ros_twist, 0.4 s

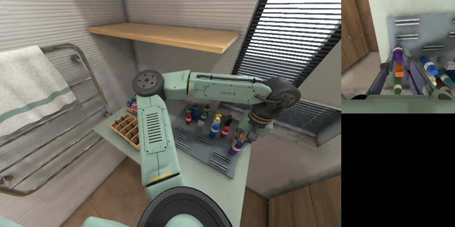R 569 -192 125, 0 0 -100, 35 94 0, 20. Base. Camera 236 21 545, 70 19 -69, 26 -96 0

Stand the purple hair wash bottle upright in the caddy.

twist: {linear: {x: 0.021, y: 0.179, z: 0.038}, angular: {x: 0.00, y: 0.00, z: 0.00}}
gripper: {position: 0.013}
cmd_vel: {linear: {x: 0.000, y: 0.000}, angular: {z: 0.000}}
